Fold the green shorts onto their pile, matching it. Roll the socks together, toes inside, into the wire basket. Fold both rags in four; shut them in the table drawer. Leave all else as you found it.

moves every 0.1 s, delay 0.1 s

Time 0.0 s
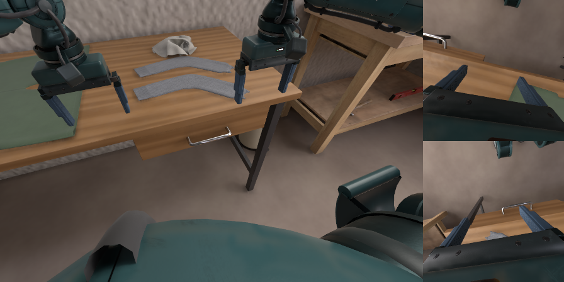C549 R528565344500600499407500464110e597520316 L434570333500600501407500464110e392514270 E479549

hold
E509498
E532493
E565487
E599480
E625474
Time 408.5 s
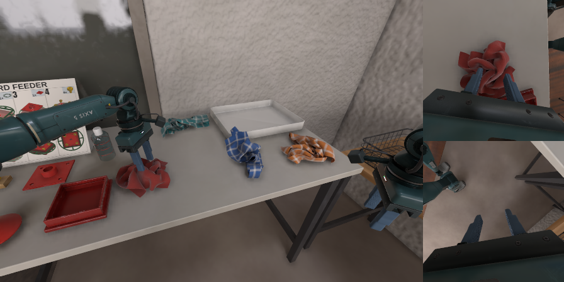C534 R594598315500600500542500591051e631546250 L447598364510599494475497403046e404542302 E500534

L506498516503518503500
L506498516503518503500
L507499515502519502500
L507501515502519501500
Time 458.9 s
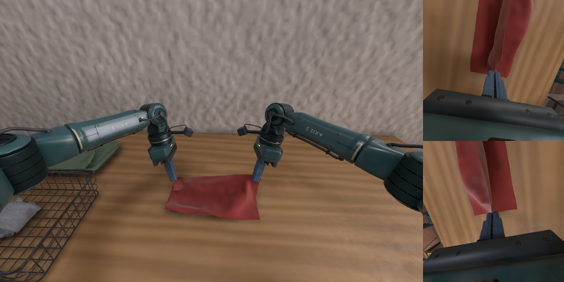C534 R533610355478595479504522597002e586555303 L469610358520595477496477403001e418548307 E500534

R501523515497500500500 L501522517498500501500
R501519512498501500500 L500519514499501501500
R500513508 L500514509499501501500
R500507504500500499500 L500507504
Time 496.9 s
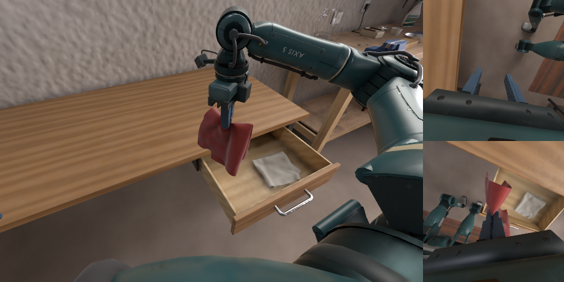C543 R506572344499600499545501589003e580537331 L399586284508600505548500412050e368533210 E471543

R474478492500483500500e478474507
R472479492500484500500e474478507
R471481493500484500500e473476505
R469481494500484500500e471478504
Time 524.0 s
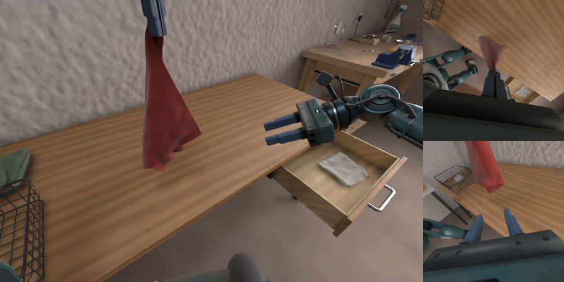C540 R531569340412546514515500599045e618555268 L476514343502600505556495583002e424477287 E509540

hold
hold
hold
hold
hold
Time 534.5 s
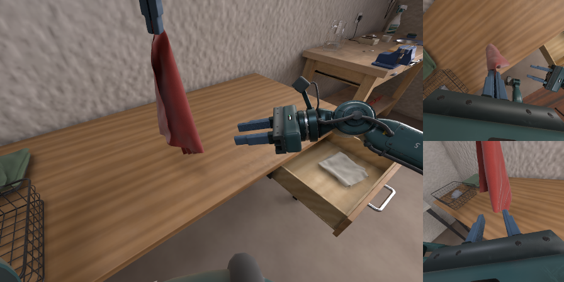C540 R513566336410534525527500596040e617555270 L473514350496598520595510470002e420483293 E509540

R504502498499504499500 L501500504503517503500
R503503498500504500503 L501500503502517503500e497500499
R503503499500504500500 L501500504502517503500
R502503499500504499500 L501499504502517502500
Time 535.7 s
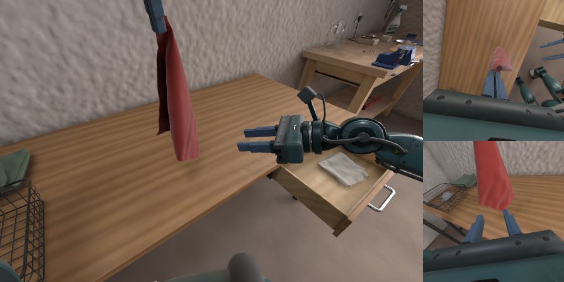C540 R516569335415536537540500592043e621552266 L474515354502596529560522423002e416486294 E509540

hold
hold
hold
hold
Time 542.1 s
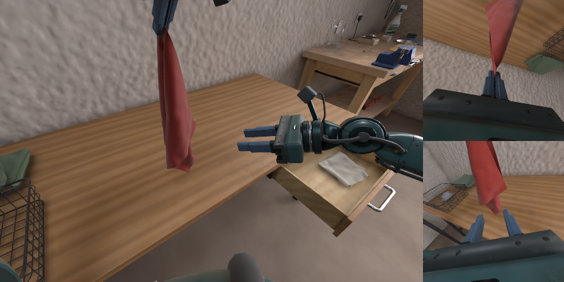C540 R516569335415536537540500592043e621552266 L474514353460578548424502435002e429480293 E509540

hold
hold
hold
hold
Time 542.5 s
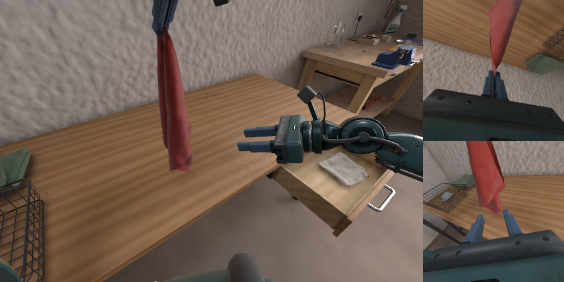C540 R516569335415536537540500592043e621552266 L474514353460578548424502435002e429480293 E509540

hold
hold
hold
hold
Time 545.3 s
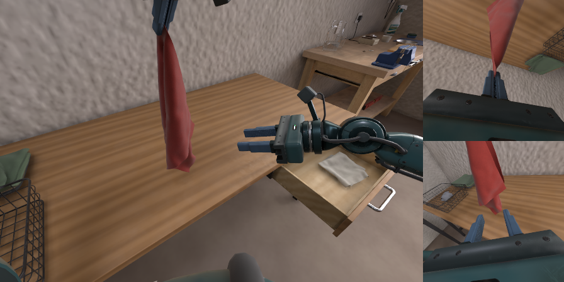C540 R516569335415536537540500592043e621552266 L474514353460578548424502435002e429480293 E509540

hold
hold
hold
hold
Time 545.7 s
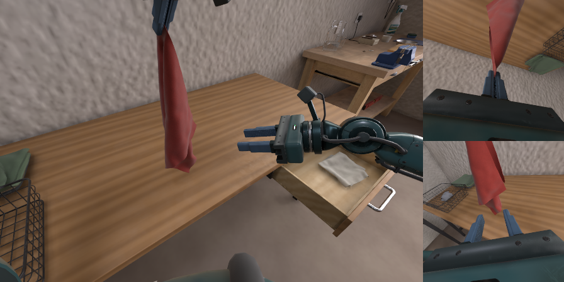C540 R516569335415536537540500592043e621552266 L474514353460578548424502435002e429480293 E509540

hold
hold
hold
hold
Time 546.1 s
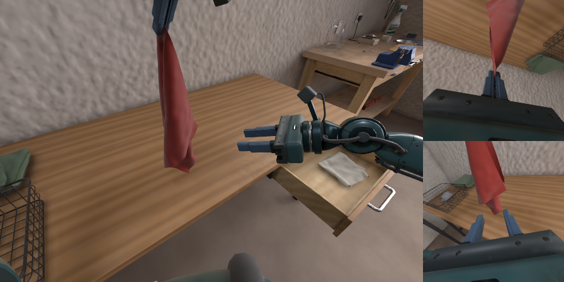C540 R516569335415536537540500592043e621552266 L474514353460578548424502435002e429480293 E509540

hold
hold
hold
hold
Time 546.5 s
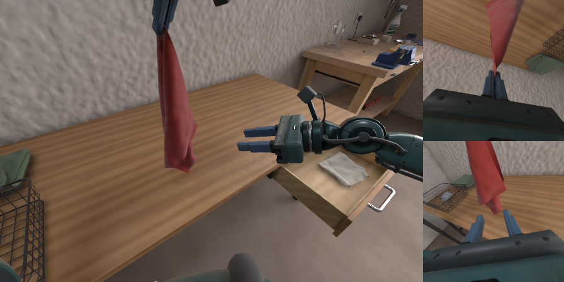C540 R516569335415536537540500592043e621552266 L474514353460578548424502435002e429480293 E509540

hold
hold
hold
hold
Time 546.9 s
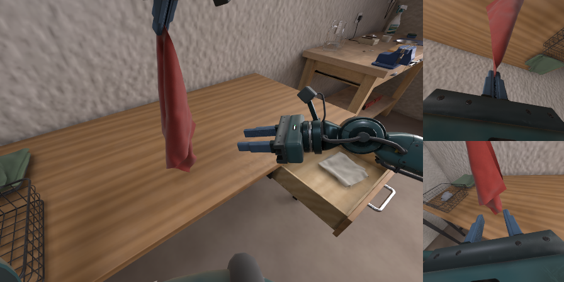C540 R516569335415536537540500592043e621552266 L474514353460578548424502435002e429480293 E509540

hold
R499500501500499501500 L500500499500503500500
R499500501500497501500 L500500498500507500500
R498500501500494501500 L500499496500511500500
R498498501500492501500 L501500495500514500500
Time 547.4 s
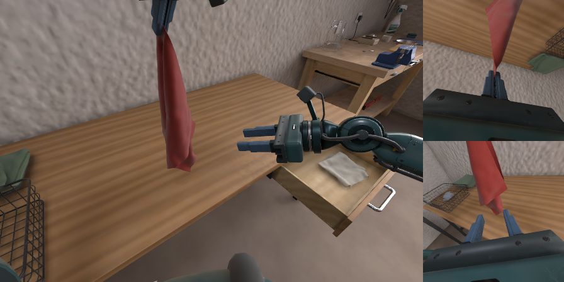C540 R516569335413536535537500593043e621553266 L474514353463578551420502440002e428480292 E509540

R497499501500491501500 L502500495500515500500
R497498501500492501500 L502500495500516500500
R498498502500492501500 L502500495500516500500
R498498502501492502500 L501500495500516500500
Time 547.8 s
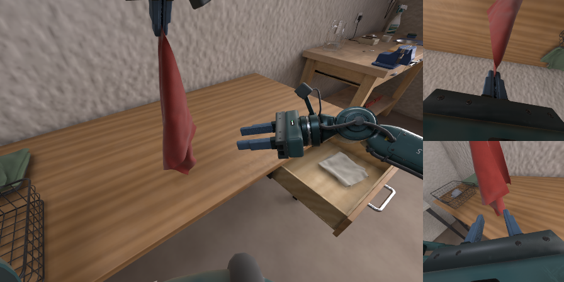C540 R515569336409534524526501597043e618557268 L475514351475578558409501459002e420482291 E509540

R498499502500491502500 L502500495500515499500
R498499501500491501500 L502500494500515499500
R498498501500492501500 L502500494500516500500e483505494
R498499501500492501500 L501500494500516500500
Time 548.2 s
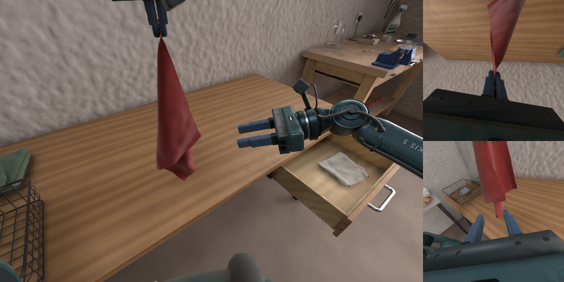C540 R514568336406532512513501599043e614560272 L476514348489577562402502480002e412484290 E509540

R498499502500492501500 L502500493499515500500
R498498502501492502500 L502501494499515500500
R498498502501492502500 L502501494500516500500
R499499501500491501500 L501500493500516500500
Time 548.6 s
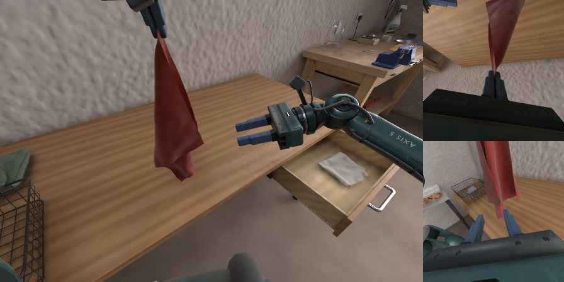C540 R513567337405530501502500600043e610561276 L476514346503578563400502502002e406487288 E509540

R498498501500491501500 L501499493500516500500
R498498502500492501503 L502500493500515500500
R499499502500492502500 L502501493500515500500
R499499501500492502500 L502500493500515500500
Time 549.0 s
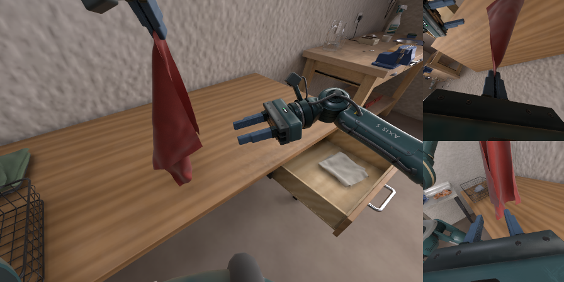C540 R512567337405528489489500599046e606562280 L477514343517578561403502525002e399492287 E509540

R499499501500493501500 L501500495500513500500
R499498501500495500500 L501500496500509500500
L501500498500505500500
hold
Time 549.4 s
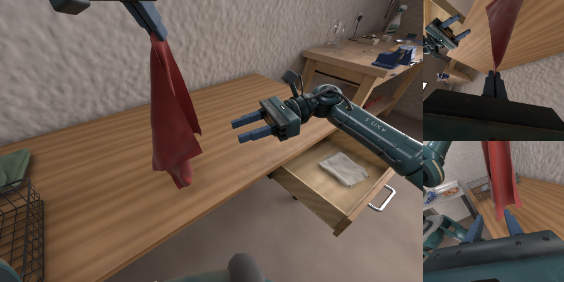C540 R512566338406527481480500598046e602562284 L478514341526577558408501540002e395496287 E509540

hold
hold
hold
hold
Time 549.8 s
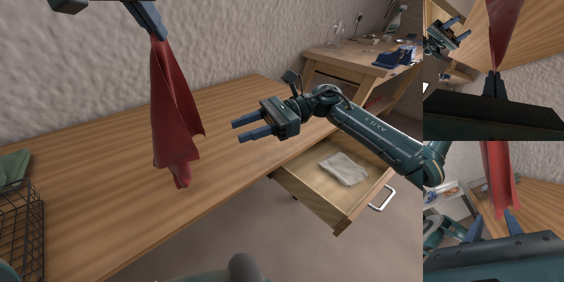C540 R512566338406527481480500598046e601562284 L478514341527577557409501541002e395496287 E509540

hold
hold
hold
hold
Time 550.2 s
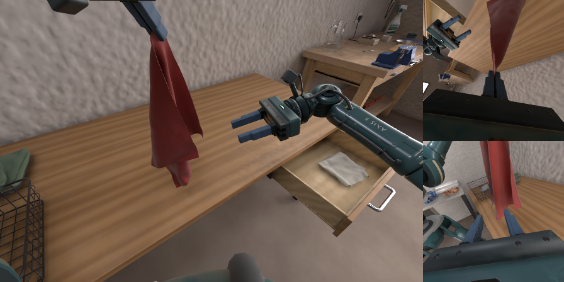C540 R512566338406527481480500598046e601562284 L478514341527577557409501541002e395496287 E509540

hold
hold
hold
hold
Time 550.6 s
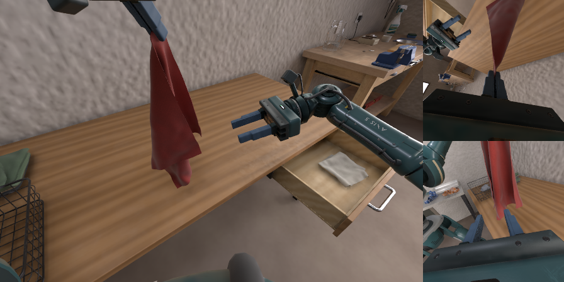C540 R512566338406527481480500598046e601562284 L478514341527577557409501541002e395496287 E509540

hold
hold
hold
hold
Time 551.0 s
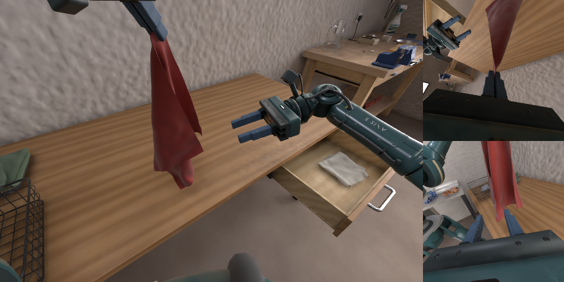C540 R512566338406527481480500598046e601562284 L478514341527577557409501541002e395496287 E509540

hold
hold
hold
hold
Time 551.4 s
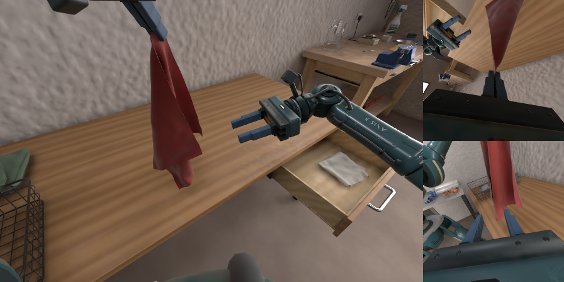C540 R512566338406527481480500598046e601562284 L478514341527577557409501541002e395496287 E509540

hold
hold
hold
hold
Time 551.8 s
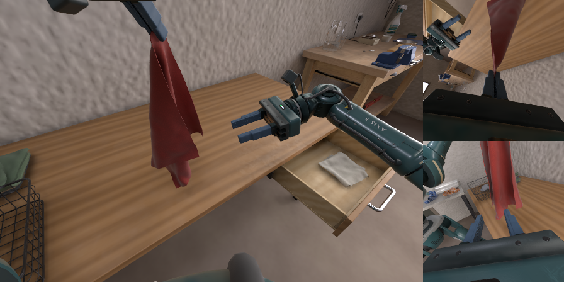C540 R512566338406527481480500598046e601562284 L478514341527577557409501541002e395496287 E509540

hold
hold
hold
hold
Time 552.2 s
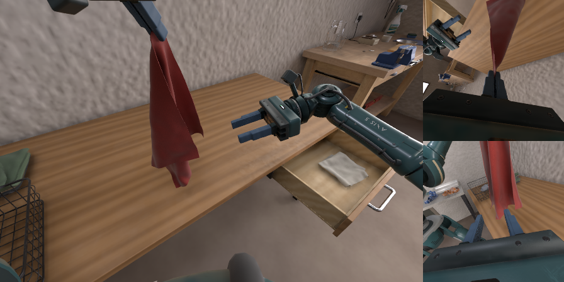C540 R512566338406527481480500598046e601562284 L478514341527577557409501541002e395496287 E509540

hold
hold
hold
hold
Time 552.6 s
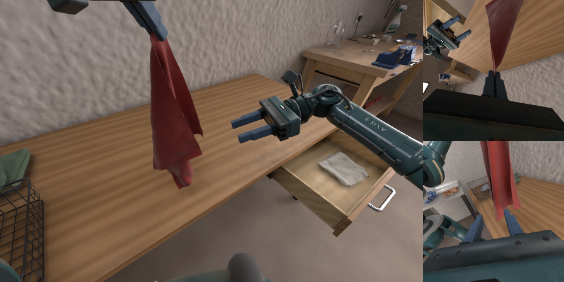C540 R512566338406527481480500598046e601562284 L478514341527577557409501541002e395496287 E509540

hold
hold
hold
hold
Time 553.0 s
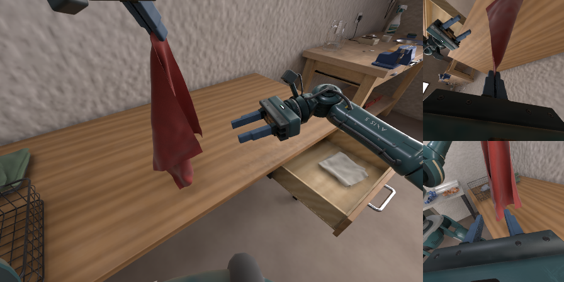C540 R512566338406527481480500598046e601562284 L478514341527577557409501541002e395496287 E509540

hold
hold
hold
hold
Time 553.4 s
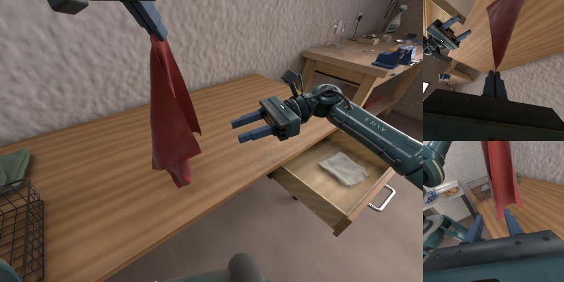C540 R512566338406527481480500598046e601562284 L478514341527577557409501541002e395496287 E509540

hold
hold
hold
hold
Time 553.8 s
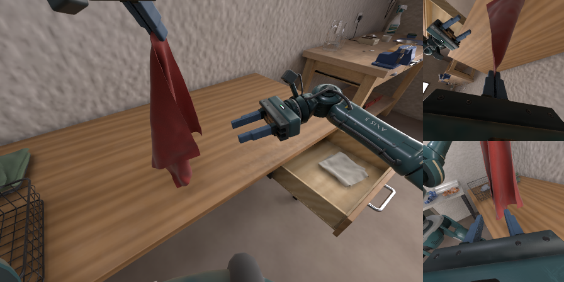C540 R512566338406527481480500598046e601562284 L478514341527577557409501541002e395496287 E509540

hold
hold
hold
hold
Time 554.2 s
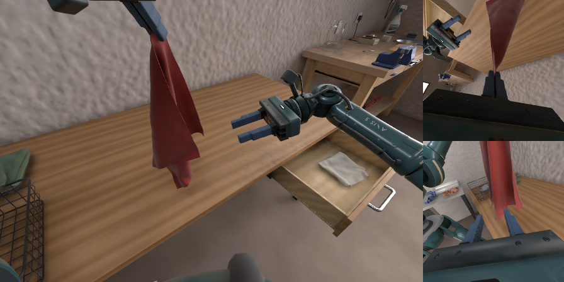C540 R512566338406527481480500598046e601562284 L478514341527577557409501541002e395496287 E509540

hold
hold
hold
hold
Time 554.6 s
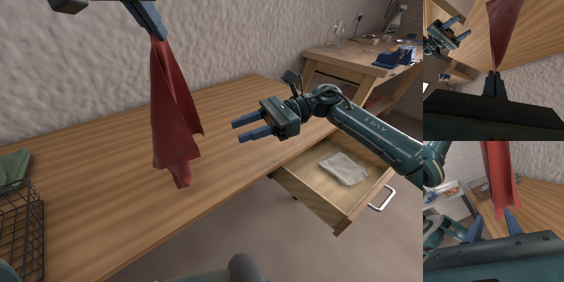C540 R512566338406527481480500598046e601562284 L478514341527577557409501541002e395496287 E509540

hold
hold
hold
hold
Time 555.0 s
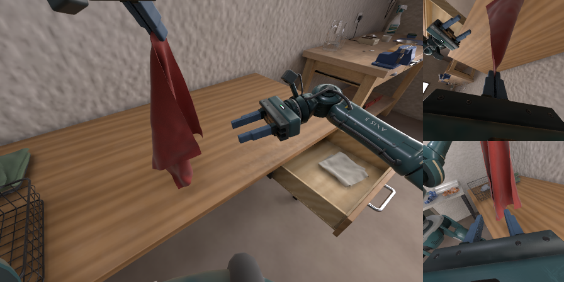C540 R512566338406527481480500598046e601562284 L478514341527577557409501541002e395496287 E509540

hold
hold
hold
hold
R494504498500500500497
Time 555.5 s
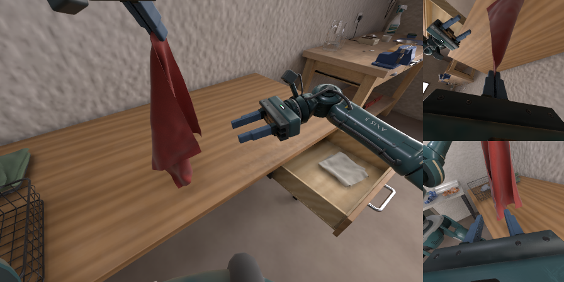C540 R512566338406527481480500598046e601562284 L478514341527577557409501541002e395496287 E509540

R488508495500500500495e498503500
R480513492e496505501
R475515491500500500497e493507502
R471516490e490510503
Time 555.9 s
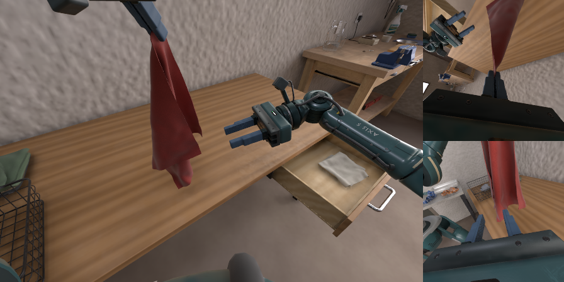C540 R506570336406527481480500598038e601563284 L478514341527577557409501541002e395496287 E509540

R470514491500500500496e489509504
R469512492e487507506
R469510493
R474507495
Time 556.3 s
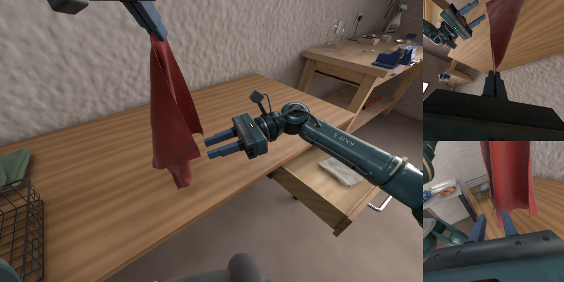C540 R493575332406527481480500598034e596567286 L478514341527577557409501541002e395496287 E509540

R481505497
R491503499
R497501499
hold
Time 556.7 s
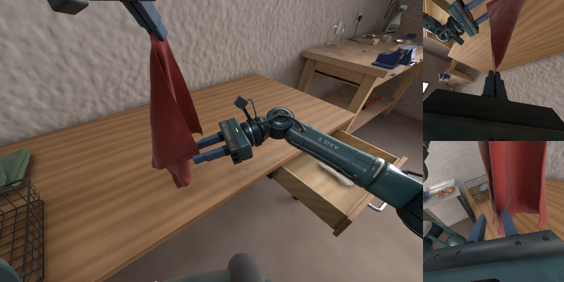C540 R486577331406527481480500598034e591568288 L478514341527577557409501541002e395496287 E509540

hold
hold
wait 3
R500500501500500500466
hold
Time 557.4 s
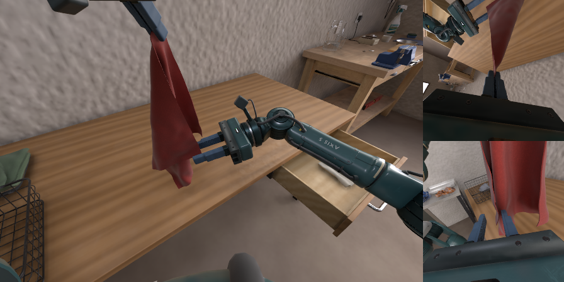C540 R487577330406527481480500598034e591568288 L478514341527577557409501541002e395496287 E509540

hold
hold
hold
hold
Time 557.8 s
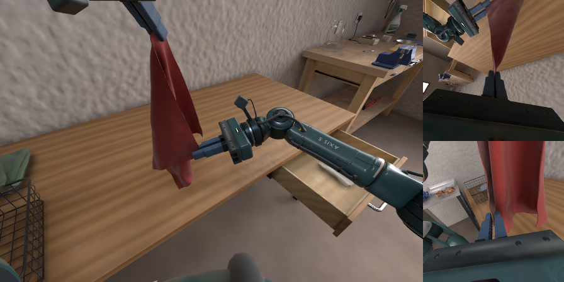C540 R487577331406527481480500598002e591568288 L478514341527577557409501541002e395496287 E509540

hold
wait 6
R500499497499502499500 L497501501498499500500
R500498494499504497500 L494501504496497500500
R501497491498506494500 L490502507494494500500e501497499
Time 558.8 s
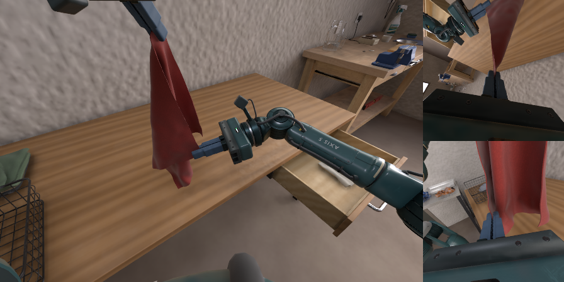C540 R486577330406527482481501598002e592568288 L477514341526578557408502540002e395496287 E509540

R501496489496508492500 L488503508493492500500
R500494489495509491500 L487503508493492500500
R500495489496509491500 L486504509492492500500
R500495489496508491500 L486505509492492500500
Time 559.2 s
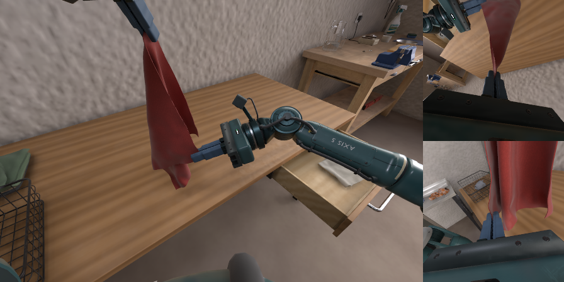C540 R487575326407536490492507599002e598562287 L472515344521583552405505530002e395495287 E509540

R500494489496508491500 L487505508492492500500
R500493490496509491500 L487505508492491500500
R499493490496509491500 L487505508492491500500
R499492490495509491500 L487506508492491500500
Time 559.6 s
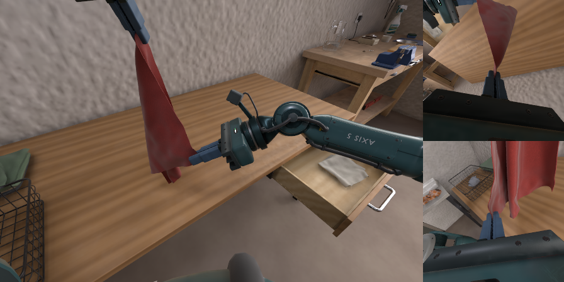C540 R487573322412548499505512599002e602550287 L467518348516589544402508518002e397496289 E509540

R499492490495509490500 L488507507493492499500
R499491490496509490500e496461503 L488507507493492499500
R499490490496509491500e494463502 L488508507492491500500
R499490491496509491500e493465501 L488508507492491500500
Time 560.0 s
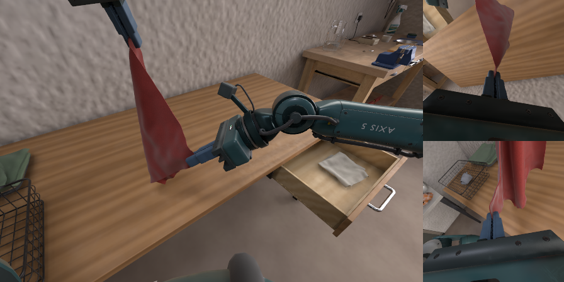C540 R486570317420560506520517597002e601536288 L462520351512593535401510505002e398497291 E509540

R499491491495509491500e490467501 L489508506492492500500
R497489492496509491500 L488508506492492500500
R497489492496509491500 L489509505492492500500
R497489492496509491500 L489510505492491500500
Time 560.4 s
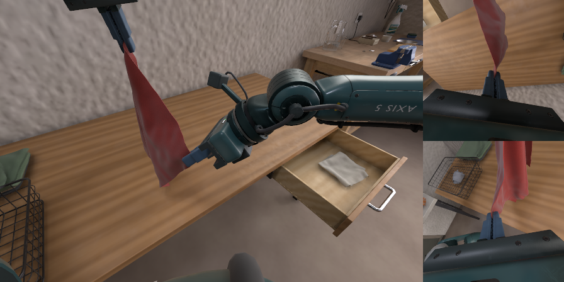C540 R486565314430570512534519592002e598521289 L457524354508597525401510492002e399497293 E509540

R497489493496509491500 L490510505492491500500
R497488493496509491500 L490510505492492500500
R497488493496509491500 L490510504493492500500
R497487493496509491500 L490510504493492500500e503501503
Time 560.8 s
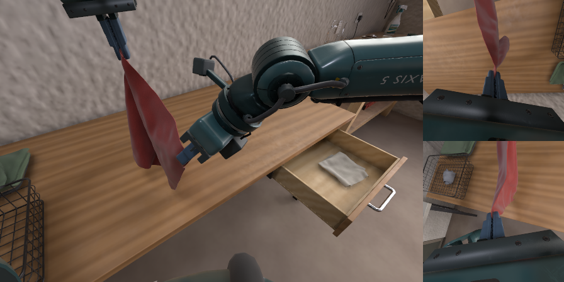C540 R484560311441579516548519586002e591510289 L452528356506599514403509478002e401499295 E509540

R496487494496509491500 L490511503492491500500
R496487494496508492500 L491511503492491500500
R495487495496508491500 L491512503492492500500
R495487495495509491500 L491511502492492500500
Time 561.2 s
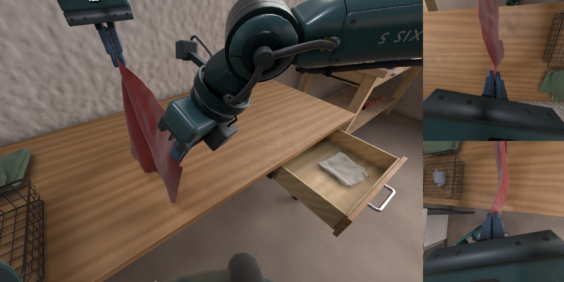C540 R483555308454587518561516578002e583500288 L448533357505600503406506466002e402500297 E509540

R495487495496509491500 L492511501492492500500
R495487496496509491500 L492511501492492500500
R495486497496509491500 L492512501492491500500
R494486497496509491500 L492512501492491500500
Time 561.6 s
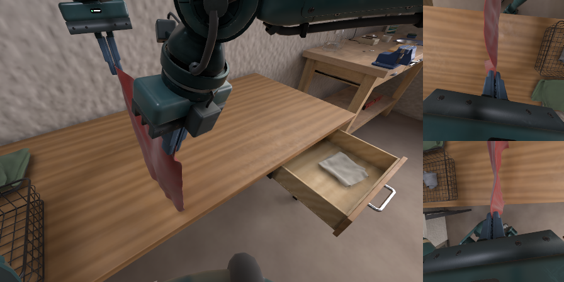C540 R481549306468593517572512568002e573493286 L445537358505600492411501455002e404502300 E509540

R494487498496508492500 L493512500493492500500
R495489498497507493500 L495510500494494500500
R496492499498505495500 L496507500496495500500
R497496499
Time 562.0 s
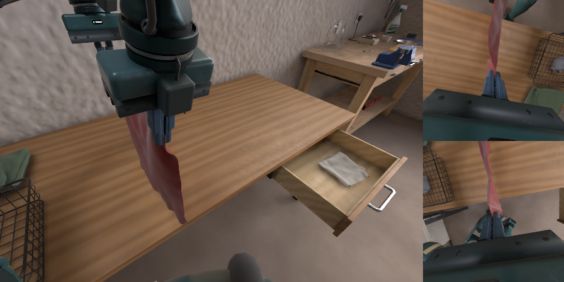C540 R478544305482597514581507559002e563488284 L442542358507598483416496445002e405505302 E509540

R499499500500501499500 L499501500499499500500
L500500500
hold
R500500500
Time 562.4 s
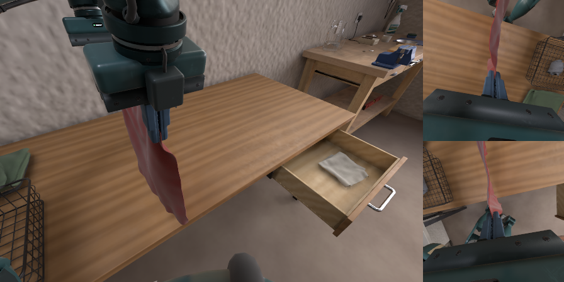C540 R478543305484598514582505557002e561487284 L441543358507598480418495443002e405505302 E509540

hold
hold
hold
E502501
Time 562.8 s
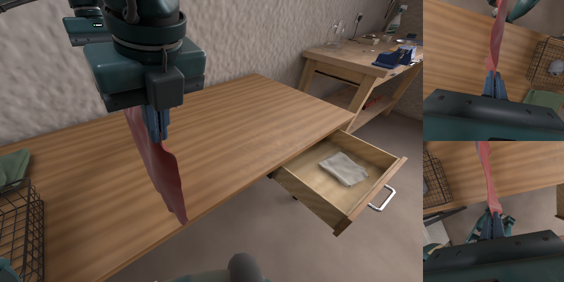C540 R478543305484598514582505557002e561487284 L441543358507598481418495443002e405505302 E509540

E516511
E536526
E549537
E543532
